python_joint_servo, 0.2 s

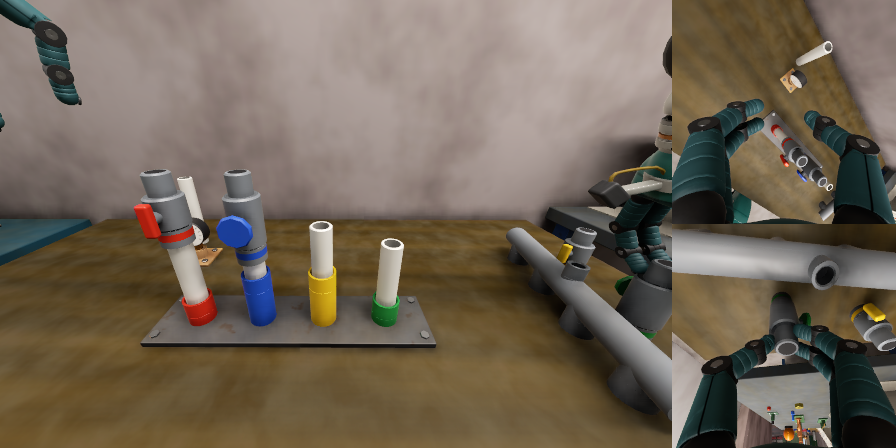R joints 69 81 -63 112 -105 93 -125, 419 -391 101, -3 -31 -95, 99 -10 1, 17, tips 0 -17 144, 12 18 146, -12 17 146. L joints 72 92 -40 126 -94 83 15, 456 312 280, 42 0 -91, 69 -64 32, 45, tips 0 32 146, 12 -30 147, -12 -30 146. Torso joints 463. Base. Head 0 25. Camera 199 0 263, 91 0 -42, 0 -100 0
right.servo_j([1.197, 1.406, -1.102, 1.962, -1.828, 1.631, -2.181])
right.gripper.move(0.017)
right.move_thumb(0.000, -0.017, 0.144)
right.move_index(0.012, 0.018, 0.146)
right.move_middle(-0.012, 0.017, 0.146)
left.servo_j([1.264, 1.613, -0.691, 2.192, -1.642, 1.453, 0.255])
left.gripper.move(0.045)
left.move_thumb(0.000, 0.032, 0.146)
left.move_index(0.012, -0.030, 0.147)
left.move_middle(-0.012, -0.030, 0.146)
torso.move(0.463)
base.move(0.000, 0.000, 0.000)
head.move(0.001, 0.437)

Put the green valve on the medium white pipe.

right.servo_j([1.215, 1.406, -1.091, 1.949, -1.795, 1.664, -2.154])
right.gripper.move(0.002)
right.move_thumb(0.000, 0.001, 0.137)
right.move_index(0.012, 0.002, 0.140)
right.move_middle(-0.012, 0.003, 0.141)
left.move_middle(-0.012, -0.030, 0.147)
